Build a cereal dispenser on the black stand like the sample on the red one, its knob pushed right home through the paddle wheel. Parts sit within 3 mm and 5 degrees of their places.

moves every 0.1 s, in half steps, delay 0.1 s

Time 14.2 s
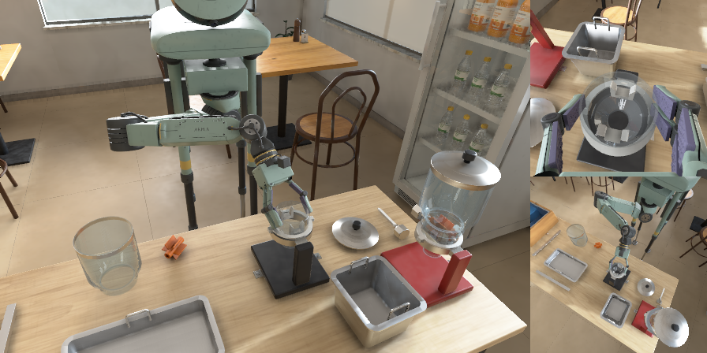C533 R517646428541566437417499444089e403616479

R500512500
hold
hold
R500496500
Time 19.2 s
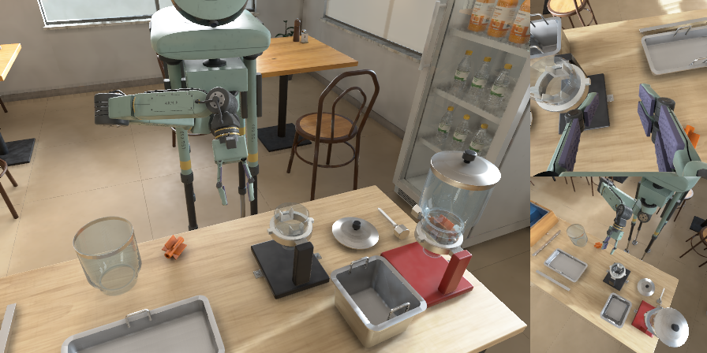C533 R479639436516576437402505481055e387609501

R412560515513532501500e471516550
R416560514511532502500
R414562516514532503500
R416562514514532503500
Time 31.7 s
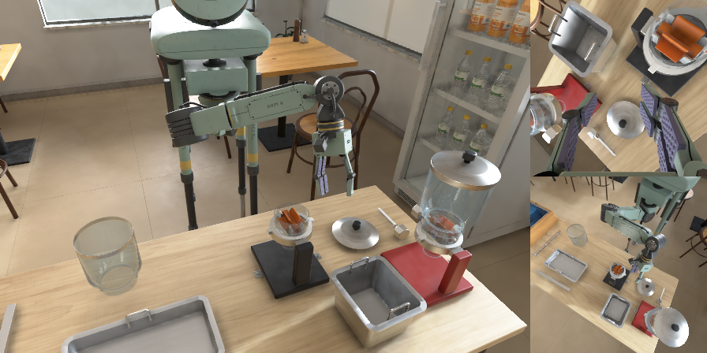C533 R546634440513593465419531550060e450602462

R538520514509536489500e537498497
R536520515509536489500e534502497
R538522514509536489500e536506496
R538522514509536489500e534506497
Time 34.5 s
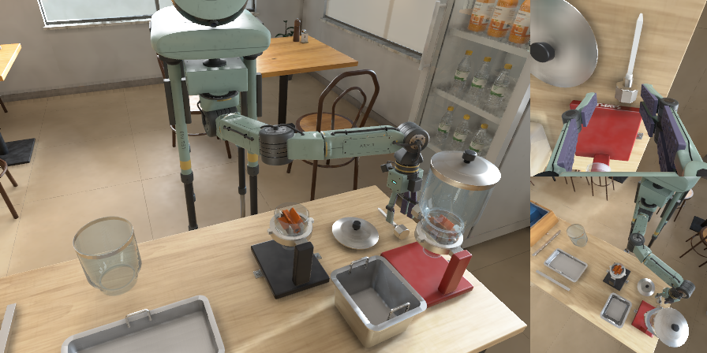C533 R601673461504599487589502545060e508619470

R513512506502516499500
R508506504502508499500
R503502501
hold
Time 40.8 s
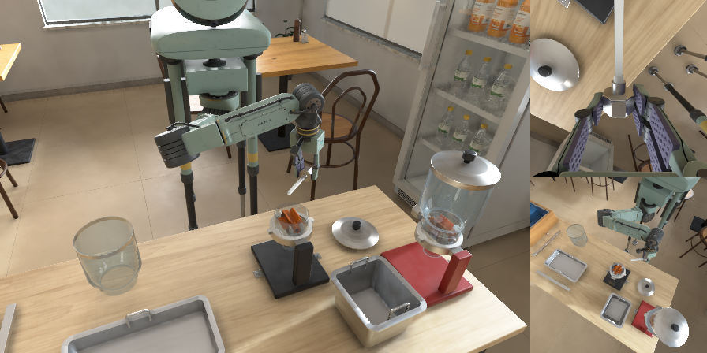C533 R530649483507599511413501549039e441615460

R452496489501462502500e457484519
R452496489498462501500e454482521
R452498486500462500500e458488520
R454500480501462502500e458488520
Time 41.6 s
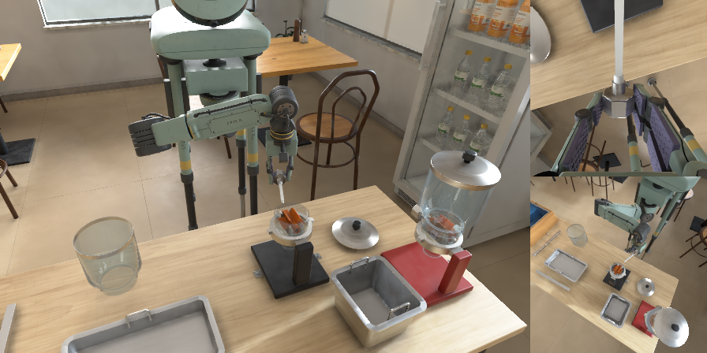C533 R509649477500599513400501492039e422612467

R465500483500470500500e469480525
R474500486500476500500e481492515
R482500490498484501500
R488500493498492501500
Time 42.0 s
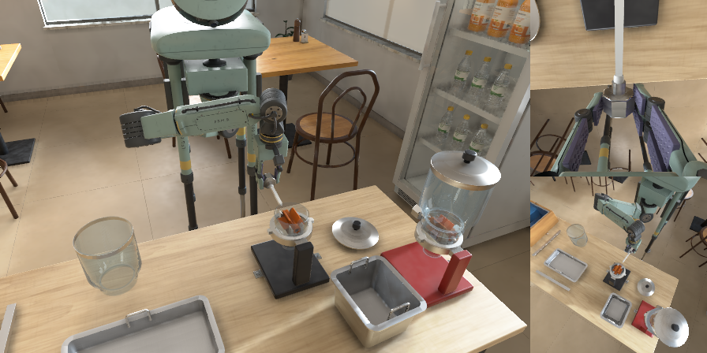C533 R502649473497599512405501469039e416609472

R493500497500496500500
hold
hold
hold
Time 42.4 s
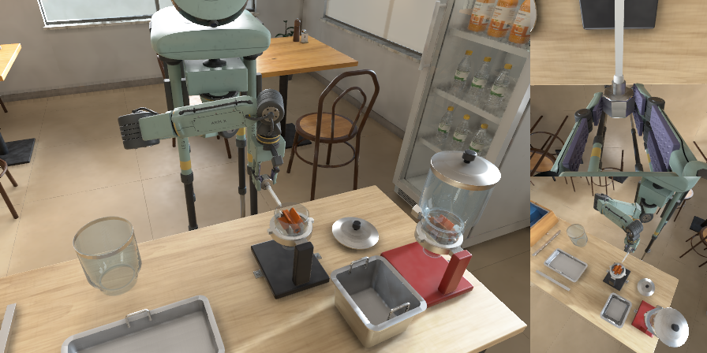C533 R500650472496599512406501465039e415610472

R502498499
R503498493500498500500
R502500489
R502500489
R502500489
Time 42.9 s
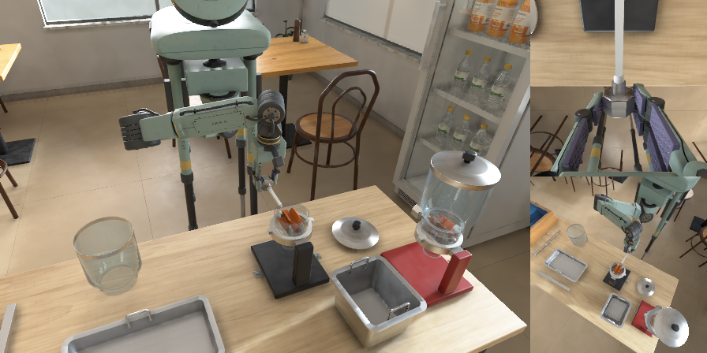C533 R500649470496599512407501464039e415610471

R502500489498500501500
R502500489
R505498489
R505498489
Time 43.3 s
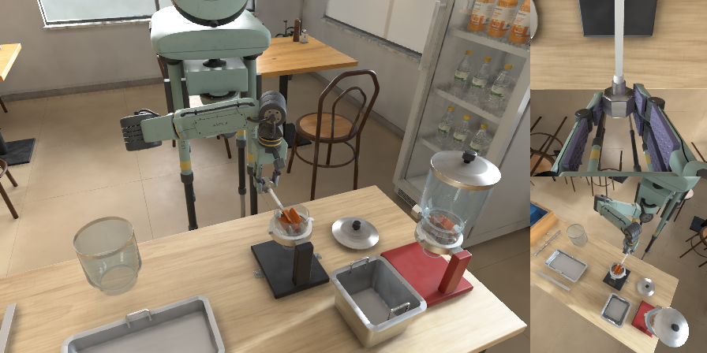C533 R501649468496599511407500464039e416611471

R503500491
R503500491
R505500489e504494499
R505500489500498500500
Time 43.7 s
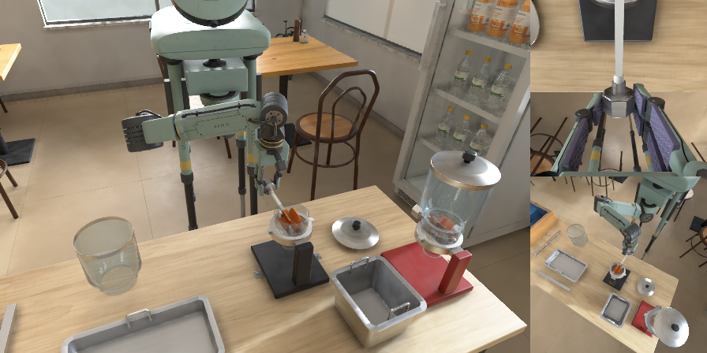C533 R502649466496599511407500464039e418611470

R503498491
R503498491
R505500489
R503500493
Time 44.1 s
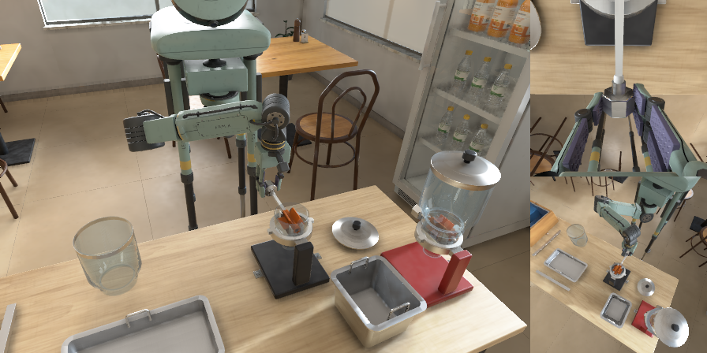C533 R503649463496599512407500464039e419610470

R501500497
hold
hold
R507500481e507480503
R514498462e515466505
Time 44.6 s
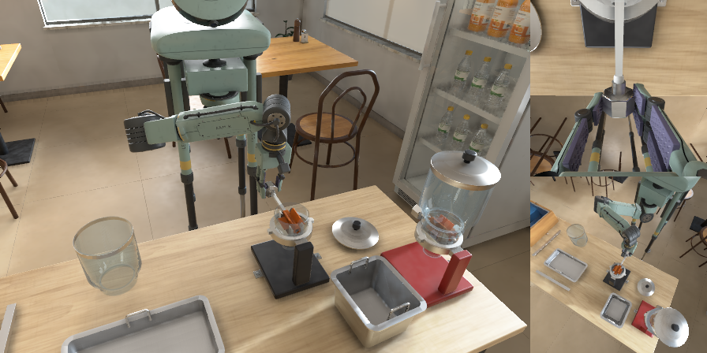C533 R503649463496599511407500464039e419611469

R516498456e522478497
R518500455e525492491
R517500457
R515498464
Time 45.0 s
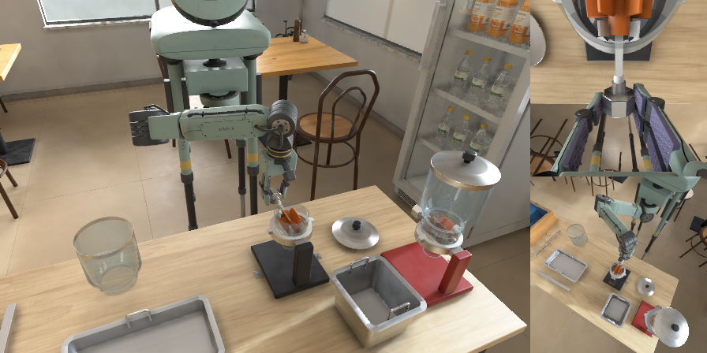C533 R507649453495599512407500464039e424606469

R510500472
R508500480
R506498484
R504498488
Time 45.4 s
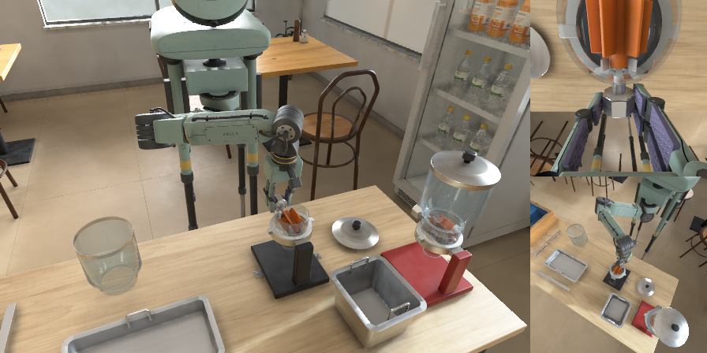C533 R509649447495599512407500464039e428607466

R503500493
hold
hold
R501500497
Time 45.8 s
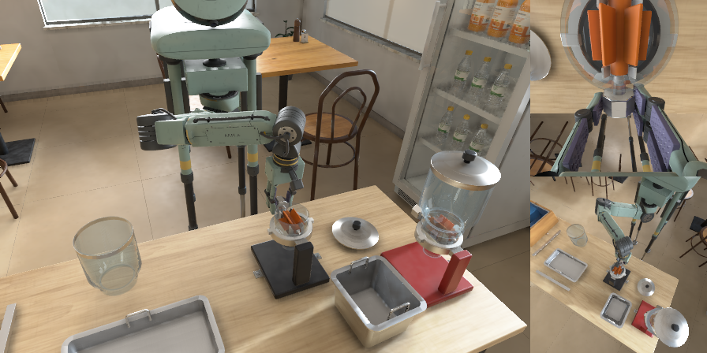C533 R510649445495599512407500464039e429607466

R501500494
hold
hold
hold
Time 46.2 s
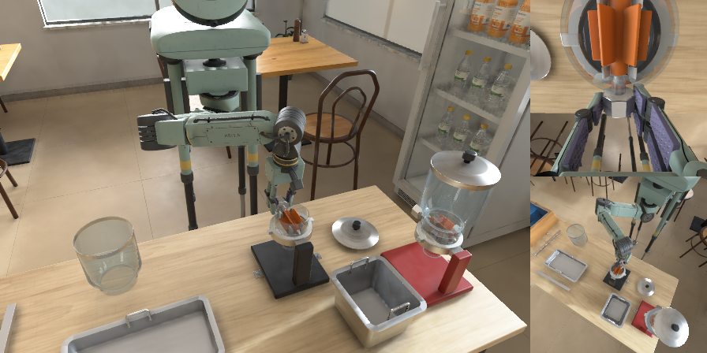C533 R510649445495599512407500463039e429607466

R501498497
R500496500
R499496503
R499498506
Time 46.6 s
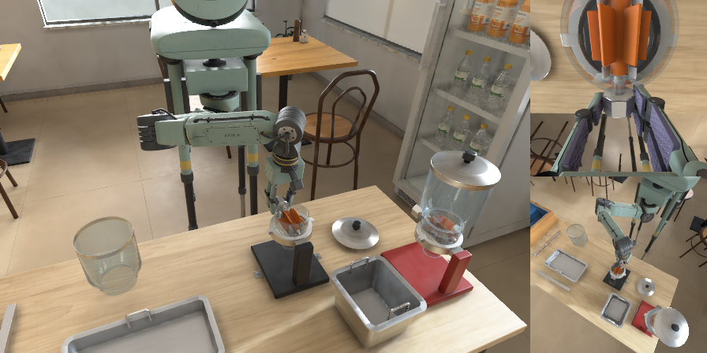C533 R510649445495599512407500464039e429607466

Re498494504
R500502500
hold
hold
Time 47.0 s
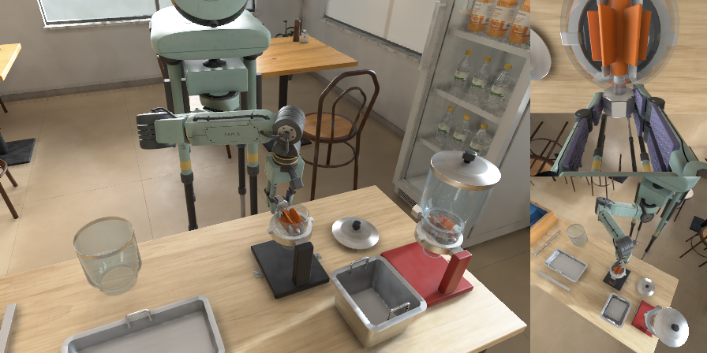C533 R510649446495599511407500464039e428607466

hold
R499498503
R499496503
hold
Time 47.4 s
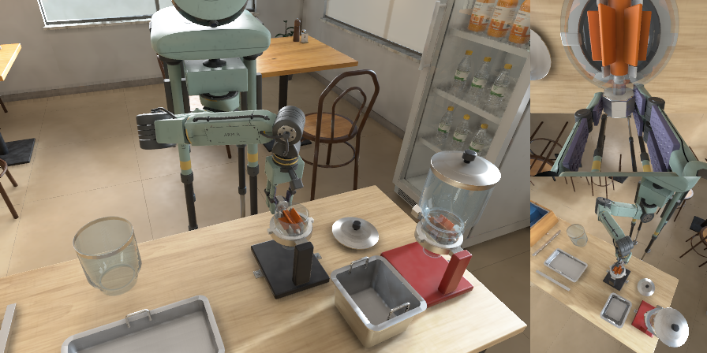C533 R510649446496599511407500464039e428607466

hold
R501500502
hold
R500500500
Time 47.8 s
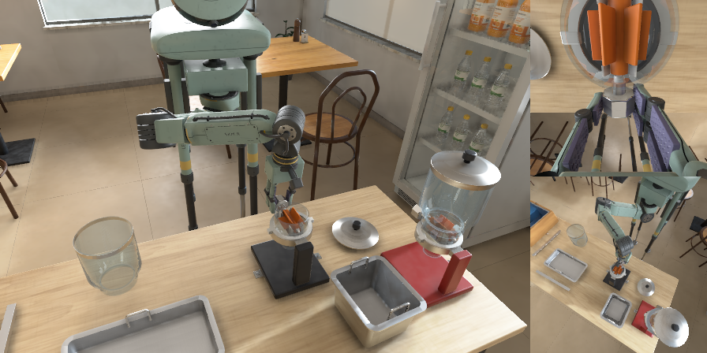C533 R510649446495599512407500464039e428607466

R500500500500500500516
hold
hold
hold
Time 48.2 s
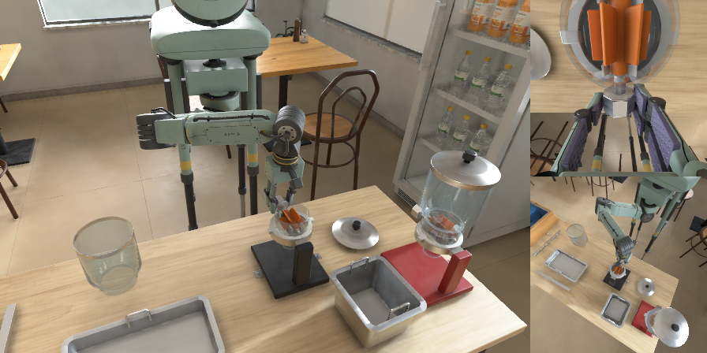C533 R510649446495599512407500464043e428607466

hold
hold
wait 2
R497504499
R497506499500500500460
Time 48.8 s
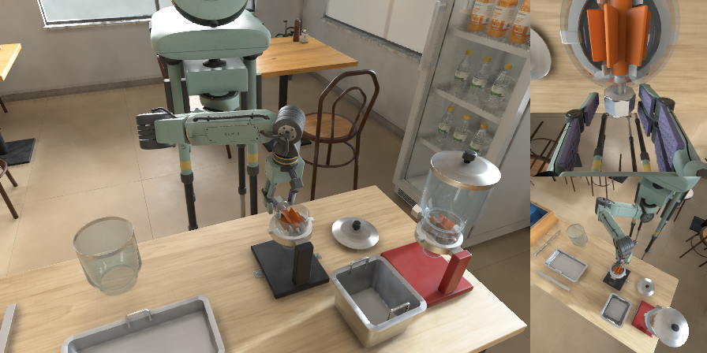C533 R510649446495599511407500464055e428607466

R500504500500500500460
R500502500500500500460
R500500500500500500460
R500500500500500500460
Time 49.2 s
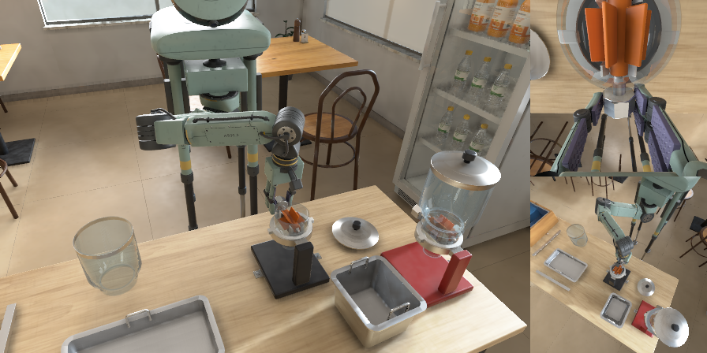C533 R510650446495599511407500464041e428607466

hold
hold
hold
hold
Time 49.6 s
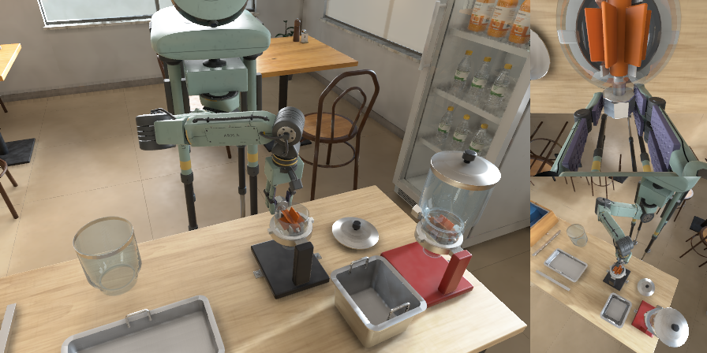C533 R510650446495599511407500464040e428607466

hold
R500500500499500503500
R500500500497500507500
R502500499496502512500
R502500499494502513500
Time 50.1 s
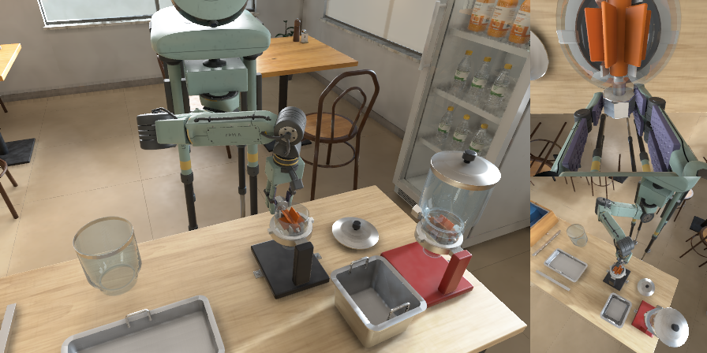C533 R510650446493599511407497464040e429607466

R502500499494500513500e522478500
R500500500494500513500
R500500500495500511500
R501500502497500507500
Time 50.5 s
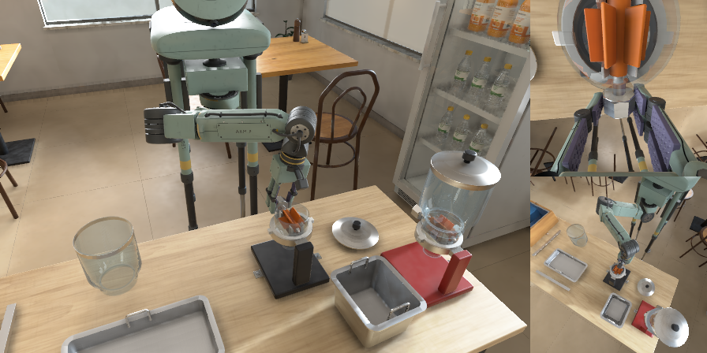C533 R510650446483598507407486465040e434602466

hold
R500500500
hold
hold
R500500500500500500515
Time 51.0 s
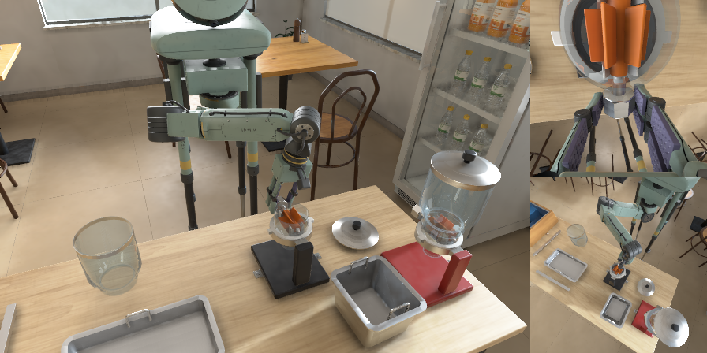C533 R510650446480598505408483465040e436602466

hold
hold
hold
hold
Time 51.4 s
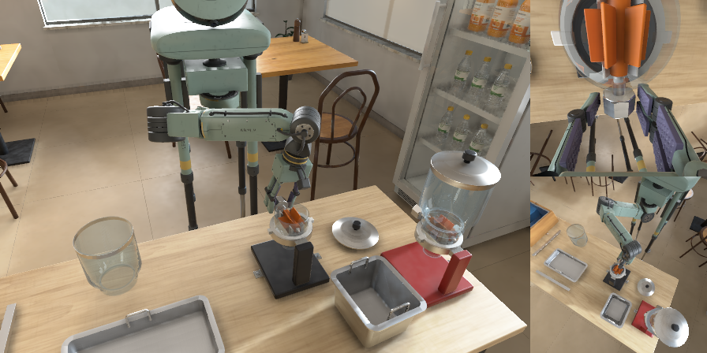C533 R510650446480598505408483465055e436602466

hold
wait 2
R504476499
R509450496e518476505
R509438496e520468508
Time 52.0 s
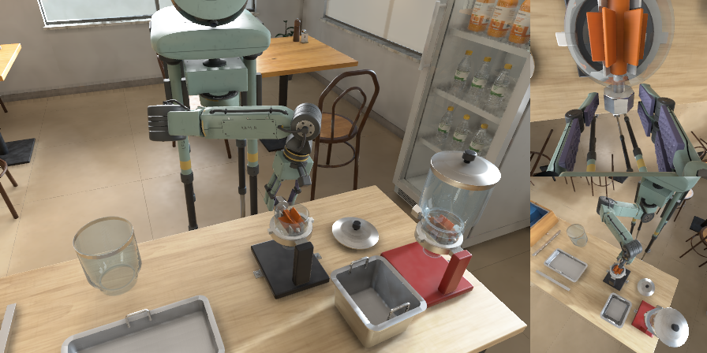C533 R511646446480598505408483465055e436601466

R502440496498500501480e514472510
R480454494494506502500e489476517
R454472492488510500500e460482524
R427478488483516499500e435482536
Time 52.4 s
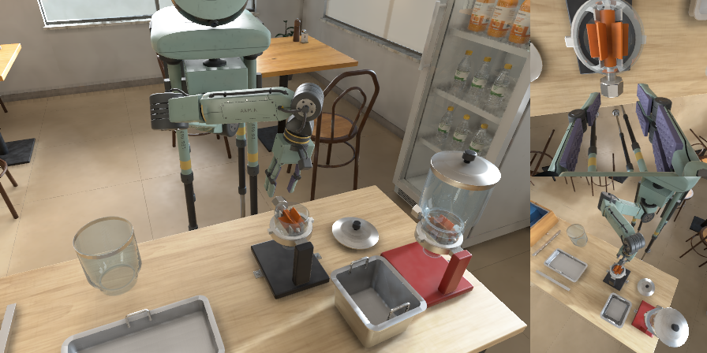C533 R508635445479598503407481468046e438595468

R409482486480520499500e420484546
R399484485477520501500e413488553
R398488483477520501500e416492555
R398492483477522501500e420498557
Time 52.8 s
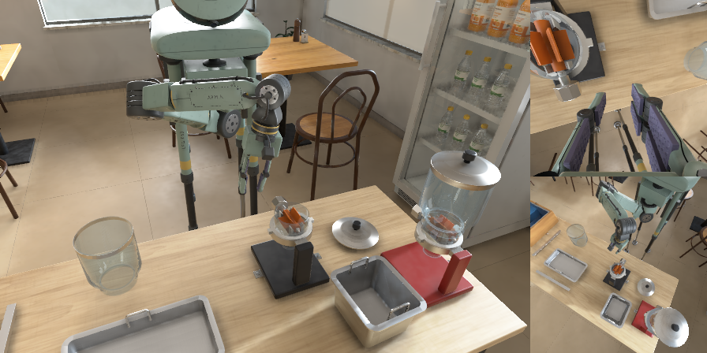C533 R488631442480597489404478485035e421592478

R396494484477522501500e424504562
R395498485477520501500e427508564
R396500484477520501500e432512564
R396502484477522501500e437516565
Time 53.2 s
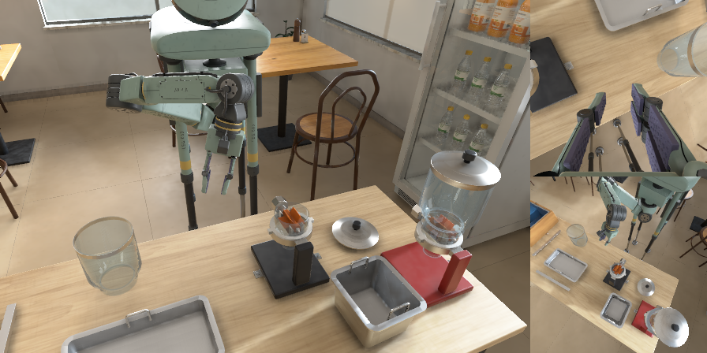C533 R465630438477594476403478505035e403592491

R395504485477522501500e441520567
R395504485475522502500e446524567
R396506484475522502500e450526566
R399508485477520501500e456528565
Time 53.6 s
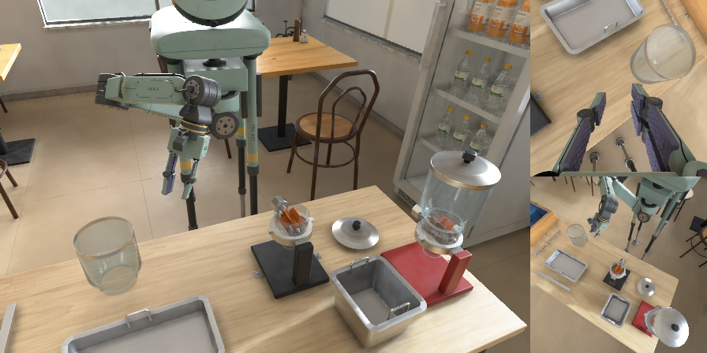C533 R442631434472588463405480525035e389597506

R396508484477520501500e459532565
R399510485477520501500e464534562
R400514487477522501500e469534559
R397520486477522501500e471538558
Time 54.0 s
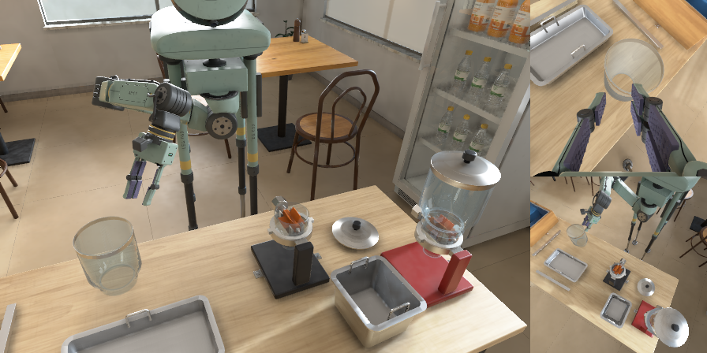C533 R420633431465581453411486542035e380604520

R399522485477520501500e474542555
R407524487477520501500e480542546
R417524490479518502500e485538539
R440518492484514501500
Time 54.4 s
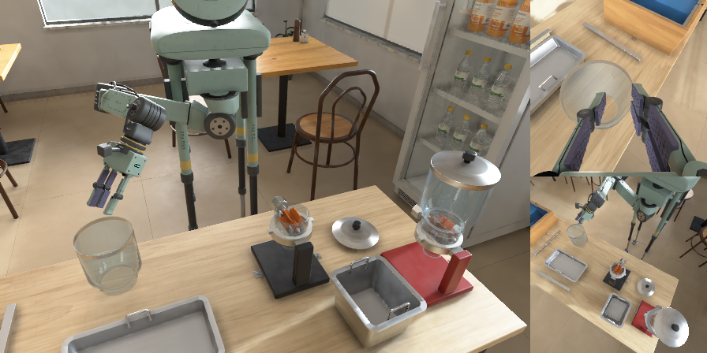C533 R398638428457572446418495558035e374613532

R462510494490508499500
R482506498496504501500
hold
hold
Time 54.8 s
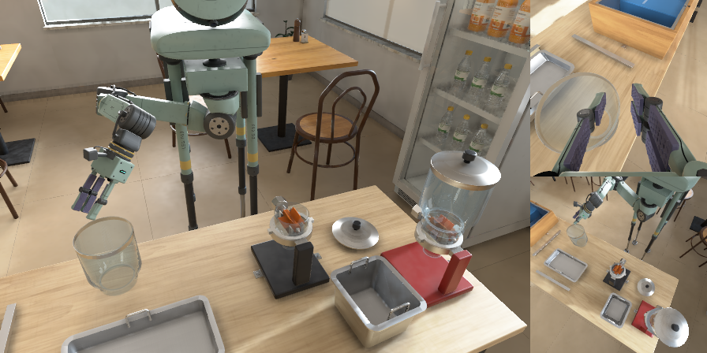C533 R391640427454568443422499562035e373618536

hold
R495520492500500500493
R488538486
R490542488
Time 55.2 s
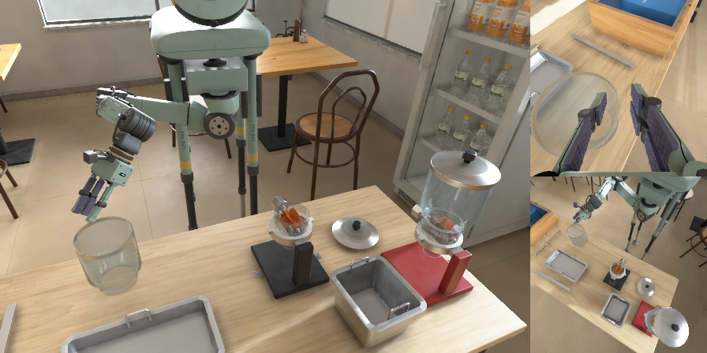C533 R390643425454568444422499562031e372619536

R495538492
R498536497
R499532498
R499520498
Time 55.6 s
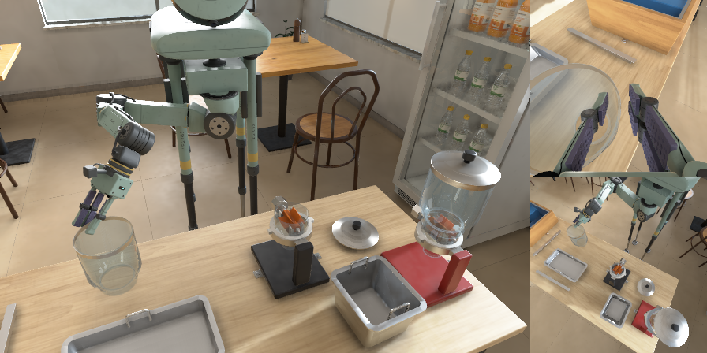C533 R389652424454568444422499562028e372624535

hold
hold
hold
R500498500500500500472
hold
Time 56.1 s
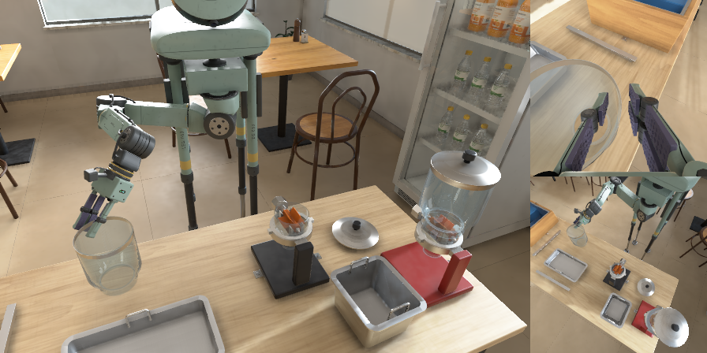C533 R389653424454568443422499562028e371625535

R500500500
hold
hold
hold
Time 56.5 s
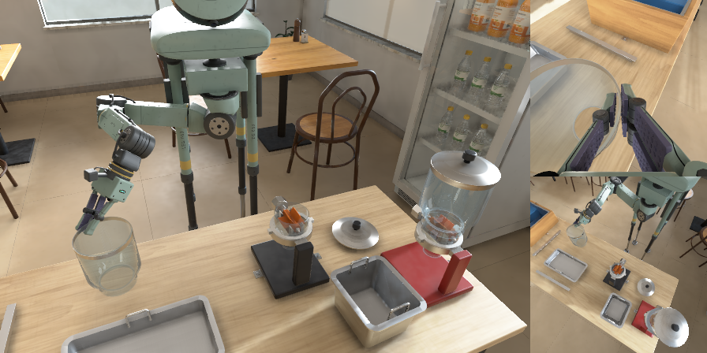C533 R389653424454568443422499562006e371625535

hold
hold
hold
hold
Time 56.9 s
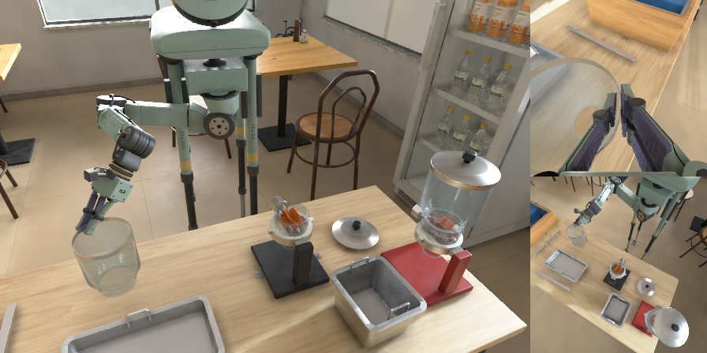C533 R389653424454568444422498562005e372625535

R500474500
R503446501e504468499
R513432498499496498500e506462498
R528426499497490499500
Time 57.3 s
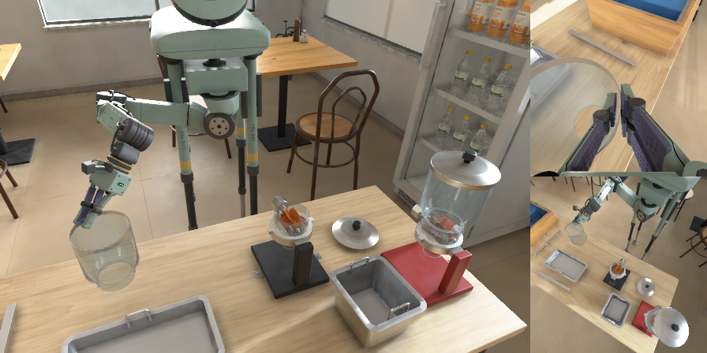C533 R389646424454569444421498562005e372622535

R550428496497482499500
R569428493498474501500
R581434492500470500500
R584440490499468498500e508478480
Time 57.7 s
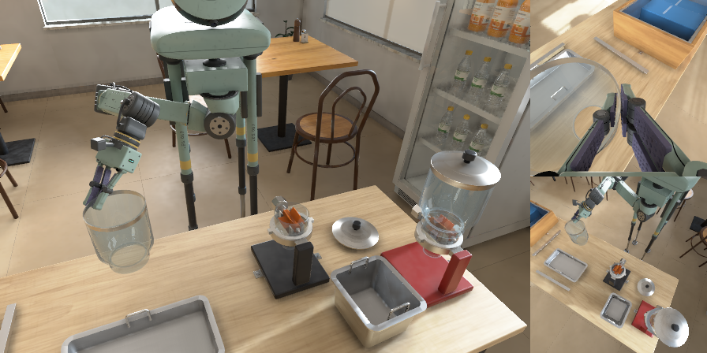C533 R402630423464569437413498548005e374615533

R587444491497468499500e509480477
R590446491497468499500e510484472
R593448492499466498500e513484465
R594448491499466498500e515484461
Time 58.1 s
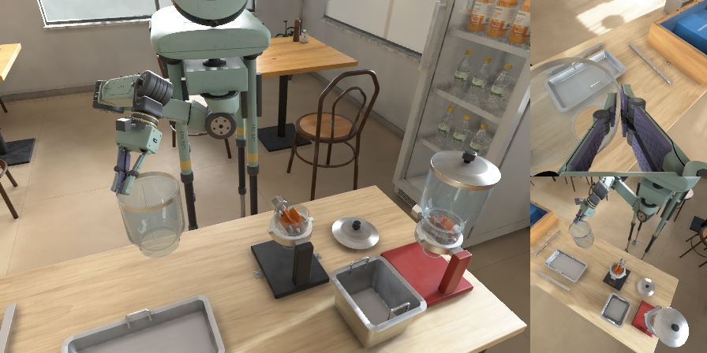C533 R421618421481568430403498525005e376610527

R592452490499468498500e517484457
R593456492499468498500e519484456
R595456492499468498500e521484452
R597460491499468498500e525484450
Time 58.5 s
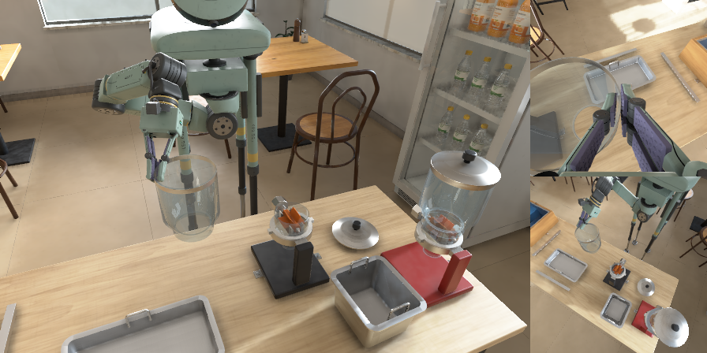C533 R442608419499569427400499500005e380606518

R597464491499468498500e528486448
R598468493499468498500e530490447
R594474493499470498500e531492449
R588482492499474498500e530494451
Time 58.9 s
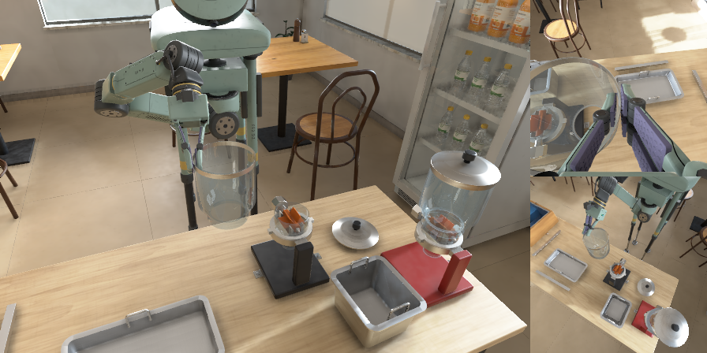C533 R464600418517569429403499476005e387602506

R566490495499480498500e522498464
R544494498501486497500e516498477
R522496500501492497500
hold
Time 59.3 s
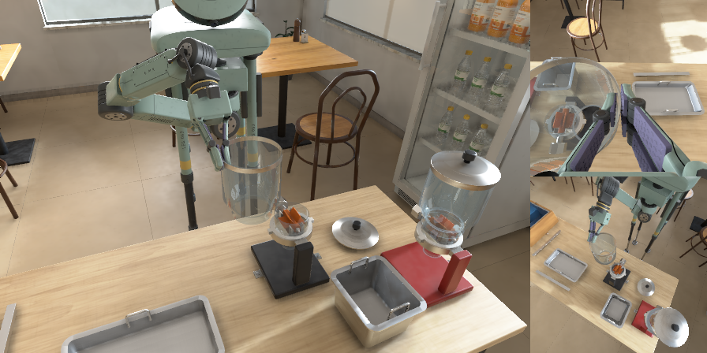C533 R477598417526569432407499463005e392601498

hold
hold
R500498500
R503498501
R519500504
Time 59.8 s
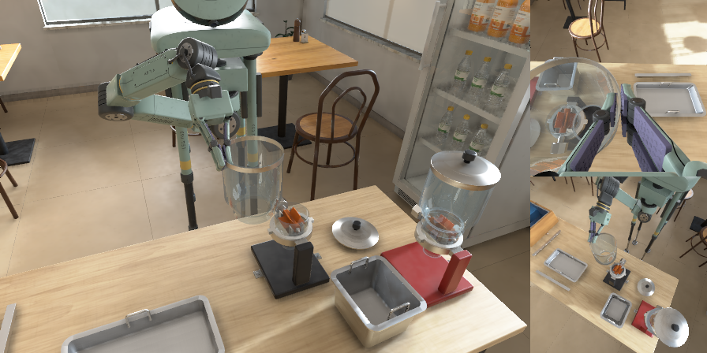C533 R477598417527569432407499462005e393601498

R540504510e518502473
R560506515e529506457
R574506518e536496457
R576506517e544502450
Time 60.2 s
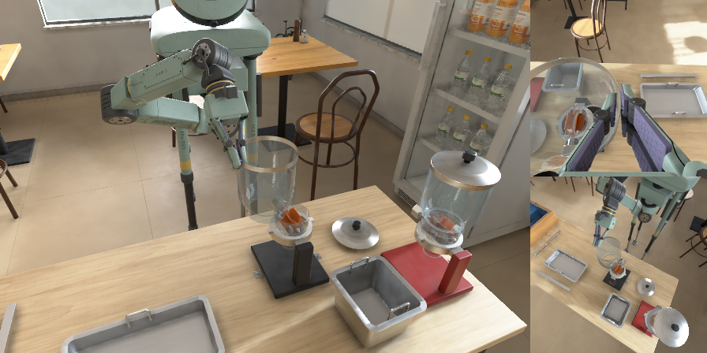C533 R487599419527569432407499463005e397601492

R568506515e541504454
R548508511501498497500
R530512509
R513514506
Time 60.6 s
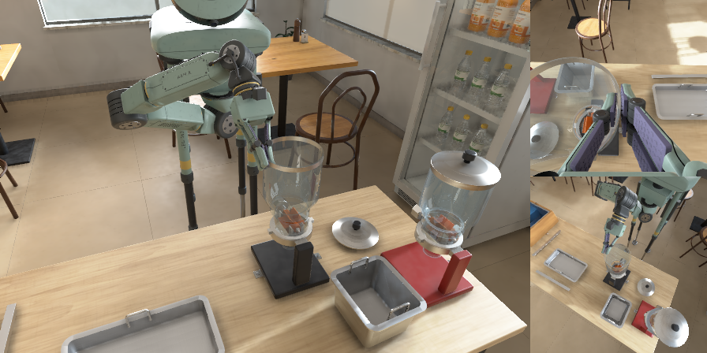C533 R500601422527569432407499462005e405600484

R506516501
R500518500
R500518500
R500522500
